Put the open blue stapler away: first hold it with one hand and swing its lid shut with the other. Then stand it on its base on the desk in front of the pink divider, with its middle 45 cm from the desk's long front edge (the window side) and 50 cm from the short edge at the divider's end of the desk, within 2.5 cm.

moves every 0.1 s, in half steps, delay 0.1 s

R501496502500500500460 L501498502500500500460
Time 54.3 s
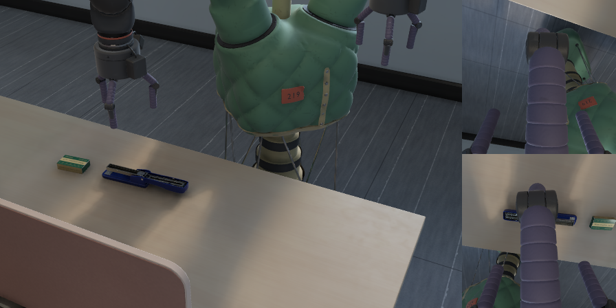C535 R447650506500600500405500468102e459543580 L576627525500600500405500469102e600538605

R495506511500498500460 L486506501498502504460
R486522525499494498460 L463522497498508511460
R473544544499490498500 L432542495498514518500
R462562560498486497500 L406560489498520524460
R455572567498482497462 L389570486495522528470
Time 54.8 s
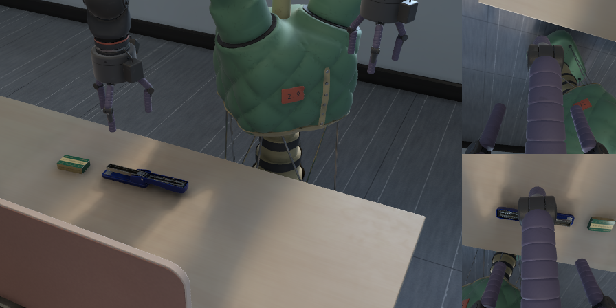C535 R444655511501600500406501465088e458543581 L568632524493600500404493474080e598539603

R453576571498482497500 L385572484495522531500
R453576571496482498500 L383572485495522531500
R454576573497482500500 L385572487495524531500
R455578571499482498500 L383572485495524531500
R454578570499482498500 L383574485496524532500
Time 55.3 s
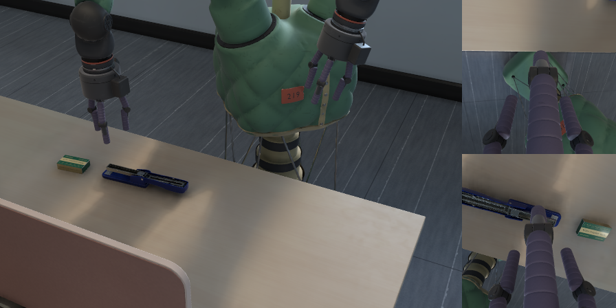C535 R434673526504600498412502452058e452547583 L543649520472596500404472491059e591546592

R460586561498482497500 L383574485496524532500
R467592551496482498500 L383572485495522533500
R478590535499484498500 L395564487494520529500
R490578520499488498500 L411554490496516525500
R497552507500492500500 L441534493496512518500
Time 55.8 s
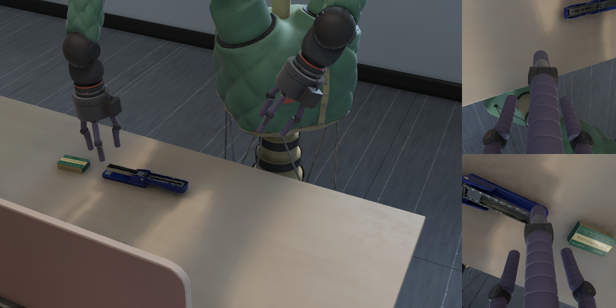C535 R426693537507600498420504441058e443556580 L518665517452588505413452508059e581560579

hold
R502504503
R501496502498500501500
hold
L500498503
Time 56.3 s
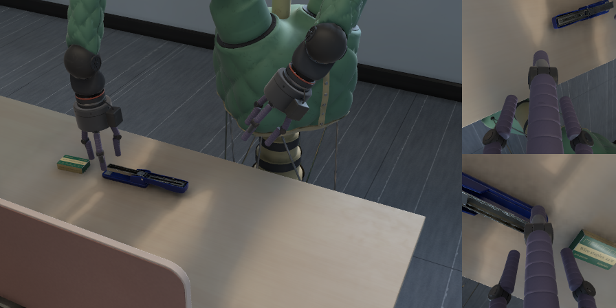C535 R426698537507600497421504439058e441561577 L512668516447585506416447512059e578565575

R500496503
hold
hold
L503494505
hold
hold
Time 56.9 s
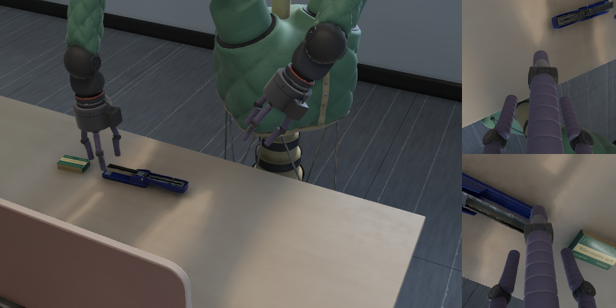C535 R426698537507600497421504439058e441561577 L512668516447585506416447512059e578565576

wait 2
R501500502
R498504501
R497508502
R494508502
R495508503500498500500
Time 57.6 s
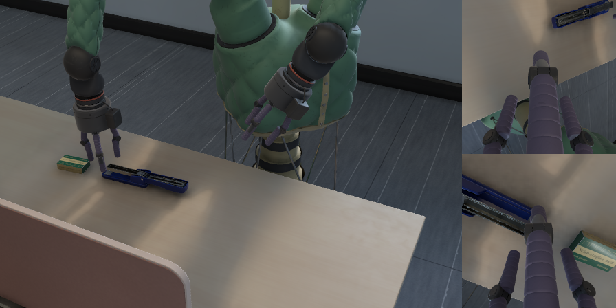C535 R425699537507600497421504439058e440561577 L512668516447585506416447512059e578565576

R497508502
R497510502
R498510501
R500510503
R501510502
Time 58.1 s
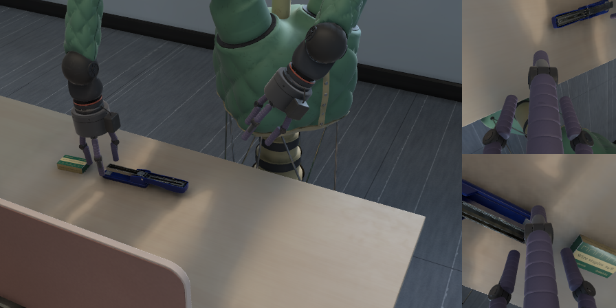C535 R424702537507600498422504438058e439564576 L512668516447585506416447512059e578565576

R501510502
R501512502
R501510502
R501510502
R501510502
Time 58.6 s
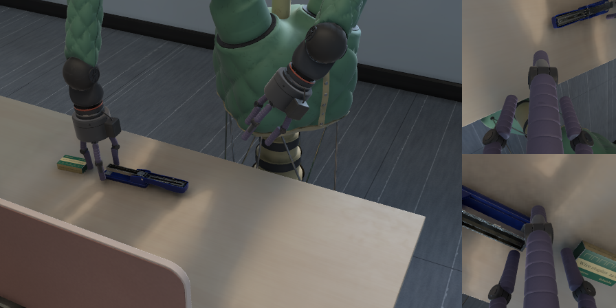C535 R424705537507600498422504438058e438566575 L512668516447585506416447512059e578565576

R502510503
R501512504
R501496502
hold
hold
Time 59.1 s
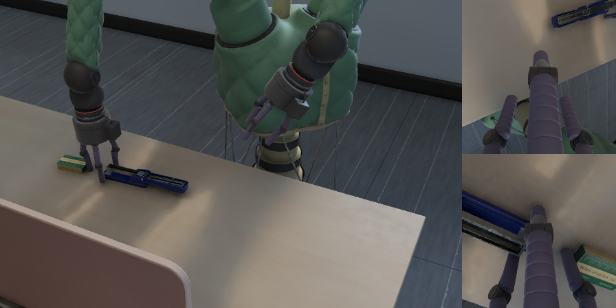C535 R424707537506600498422503438057e438568574 L512668516447585506416447512059e578565576

hold
hold
R502496503
R502496503500500500460 L497500502
R502496503500500500460 L476512500499504506500
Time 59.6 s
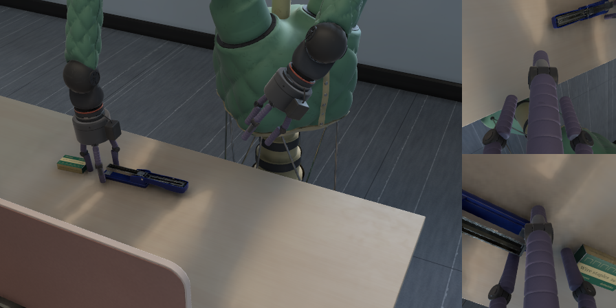C535 R424707537507600497422504438058e438567574 L512668516447585506416447512059e578565576

R501496502500500500460 L448528496499506508500
L418548492498510514500
R500498503 L399560489497512517500
R501498502500500500460 L391570492498514521500
R502498503499500498490 L392576497496516522500
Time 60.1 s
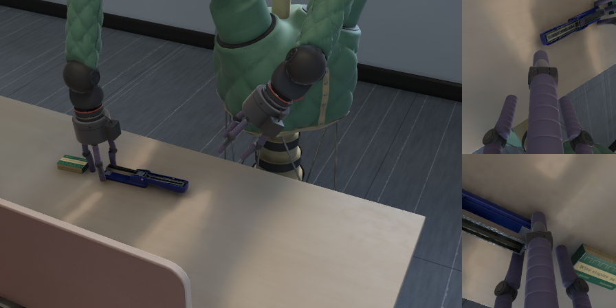C535 R424706537506600498422504438043e438567574 L497677514441580509422440517059e571574571

R502498503500500500490 L400584505496514522500
R502498503500500500490 L412590514495514521500
L431582520
L452566519497504510500
L475538513
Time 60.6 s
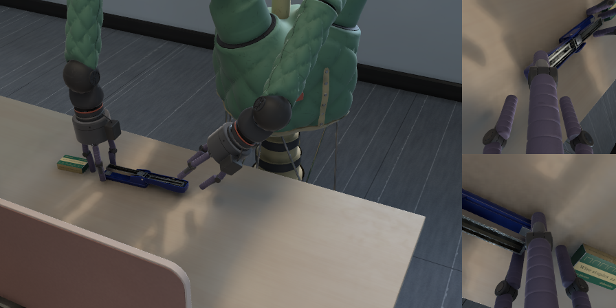C535 R424706537506600498422504438043e438567574 L478696516432572514432431526059e558596565

L490516507500500503500
hold
hold
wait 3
L500496503
L490500507
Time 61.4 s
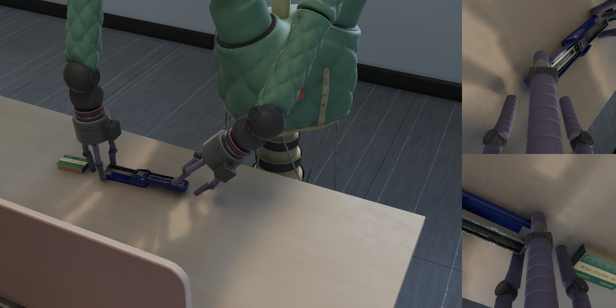C535 R424706537506600498422504438043e438567574 L475700517431571514434430526059e555601565

L482502513498498501500
L478504514
L479500512
L486494508
L492488506
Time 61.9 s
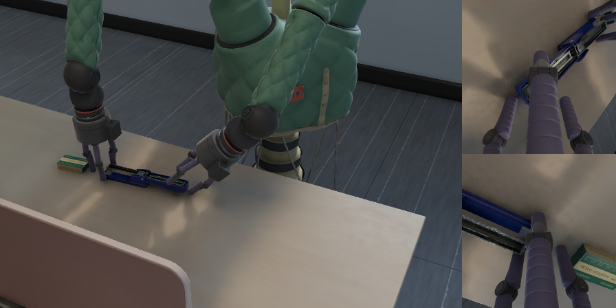C535 R424706537506600498422504438043e438567574 L471700519431571513434430526059e553601566

L498474504
L498458504
L494440505
L486428508501500502500
L473420514501498509500
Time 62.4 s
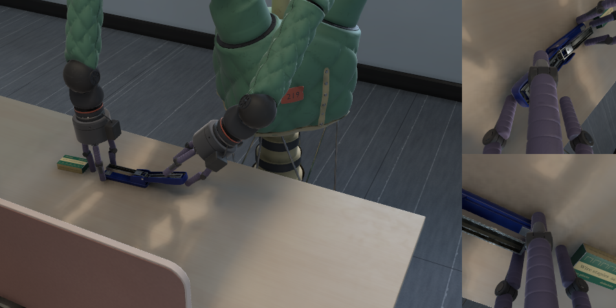C535 R424706537506600498422504438043e438567574 L470693519430571513434430526059e553596567

L458416520503496518500
L441424528505496528500
L425438532507494534500
L415462536508492539500
L412482536508490541500
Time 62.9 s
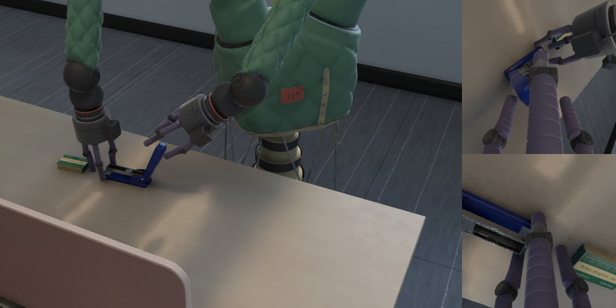C535 R424706537506600498422504438043e438567574 L459678524420558513445419521059e551588571

L421508534508490541500
L432524529508490539500
L457522519507492527500
L480512510
hold
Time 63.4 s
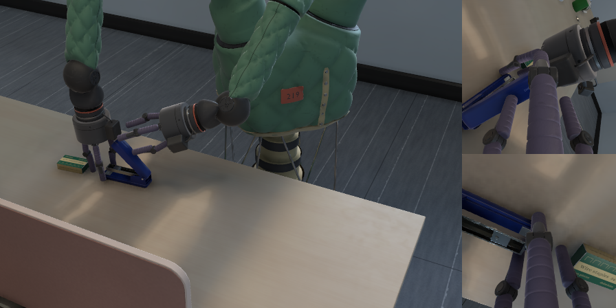C535 R424706537506600498422504438043e438567574 L443680530407535510466407513059e544599573

L502500503498500501500
L502498503
hold
hold
L495512503500500500460
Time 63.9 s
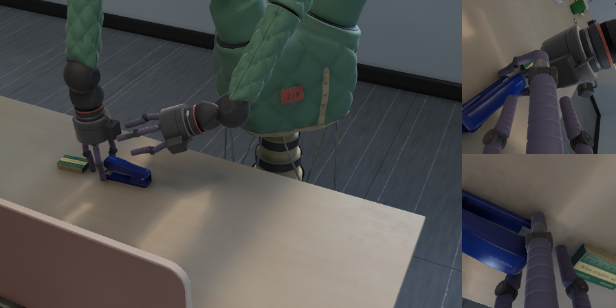C535 R424706537506600498422504438043e438567574 L443680530406534509467406513059e544600573

L487530507502500499460
L481544511502500499460
L477546512
L481542511
L486534508498500501460
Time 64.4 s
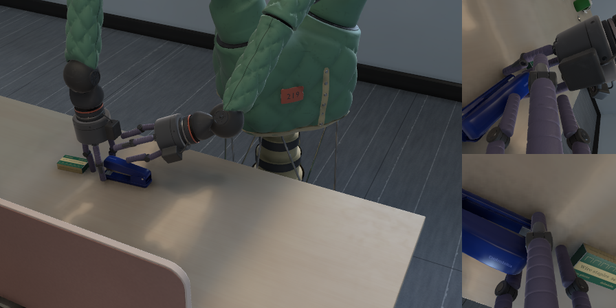C535 R424706537506600498422504438043e438567574 L439689531407535510467407512035e540609573

L494526505498500501465
L498522504
L501516502
L501510502
hold
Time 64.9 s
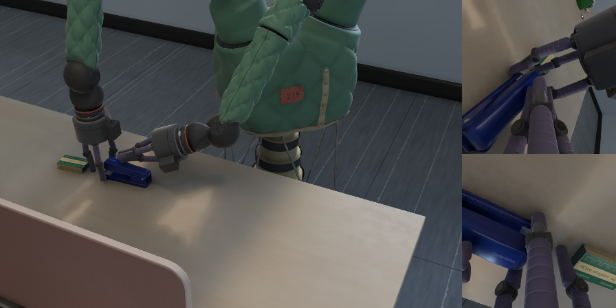C535 R424706537506600498422504438043e438567574 L438694532407534510467406513002e539613573

L502498503
L508484501
L519466496
L547448483
L569446475
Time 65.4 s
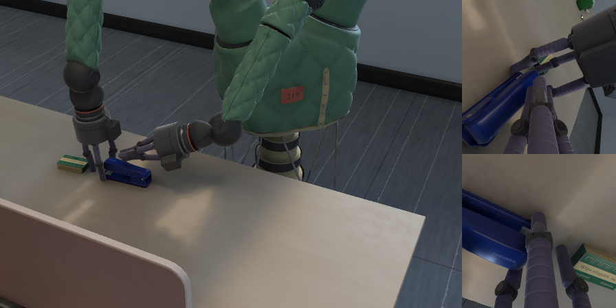C535 R424706537506600498422504438043e438567574 L440692531406534509467406513002e540612573

L560462481
hold
L508492501
hold
hold
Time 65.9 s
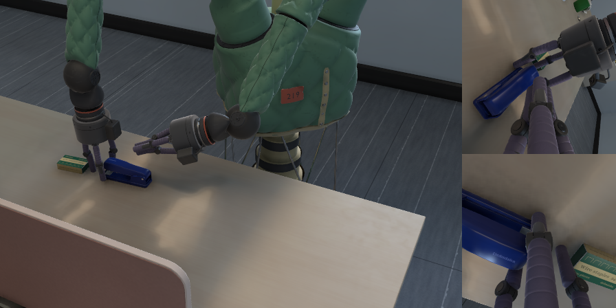C535 R424706537506600498422504438043e438567574 L449686528407534510467406513002e547605571

R501490494 L531482512
R503482483 L564468523
R503468466 L595452533
R504456450 L608448538
R503454429497502500500 L614446542
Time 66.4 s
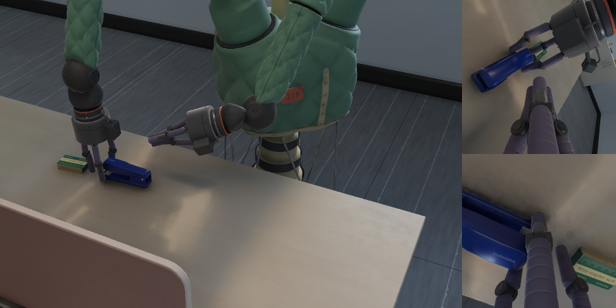C535 R425704533506600498422504438043e439566573 L460681531406534509467406513002e554597571

R505462408497504500500 L611448541
R507474389 L597454536
R507484377499506498500 L577464528
R508492371499506498500 L546476519
R509494368497506500500
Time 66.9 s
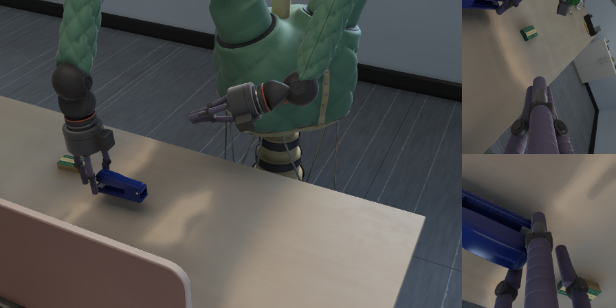C535 R425698511507600498420504440043e442568566 L481671538406534509467406513002e571582575

R509496368497506500500
R509496368 L502498503
R510496370498506501500
R508498371
R508506381498504501500
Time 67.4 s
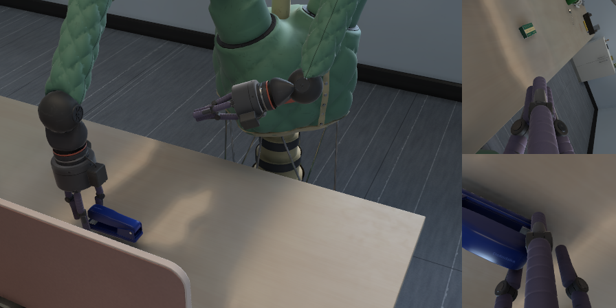C535 R427698481507600497417504444043e446583551 L482671539407534510467406513002e573580575

R506518395497504500500 L501496502
R506528419 Le497500490
R504532443
R503528470
R502520489
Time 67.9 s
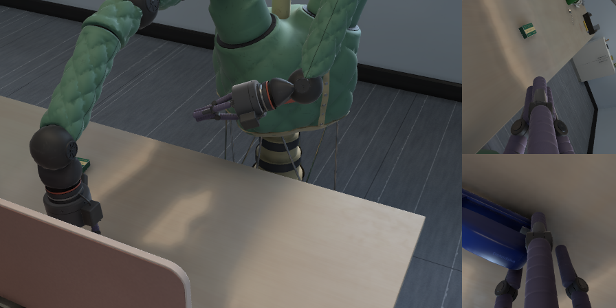C535 R428704461507600497416504446043e452606539 L482671539407534510467407513002e573580575

R502510499
R501502504
R501500504
hold
hold
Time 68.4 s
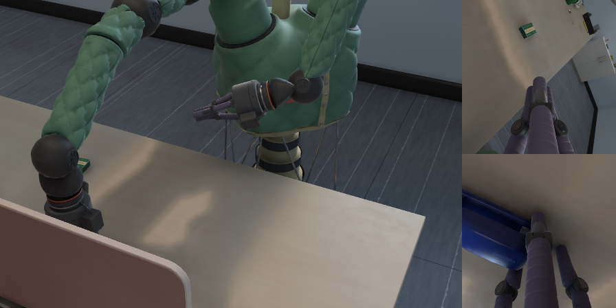C535 R428706460506600496416503445043e453611538 L482671539407534510467406513002e573580574

R502498503500500500523
hold
hold
hold
hold
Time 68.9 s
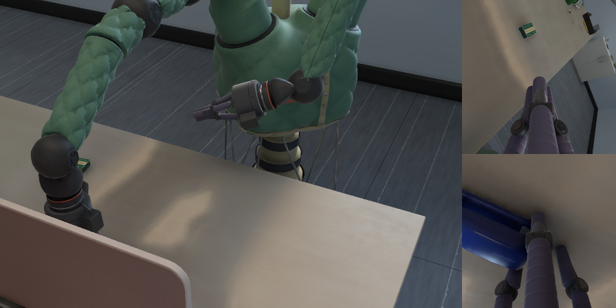C535 R428706460506600497416503446043e453611538 L482671539407534510467406513002e572580574

hold
R501496504
hold
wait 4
R503492505
R505490506
